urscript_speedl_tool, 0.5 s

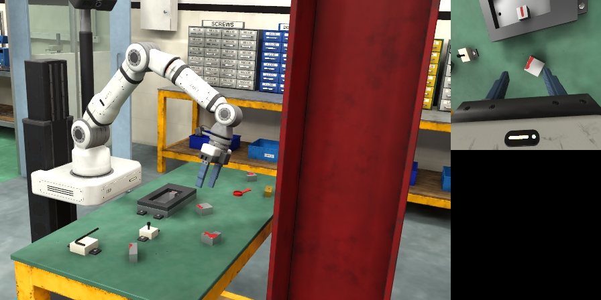R -39 474 1318, -28 95 -16, 48 28 83, 62. Base. Camera 573, 1 27 96, 100 -5 0

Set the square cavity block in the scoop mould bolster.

speedl(in_tool([-0.006, 0.011, 0.063, -0.55, -0.13, 0.79]), a=5)
rq_move(111)
set_base([0.000, 0.000, 0.000])
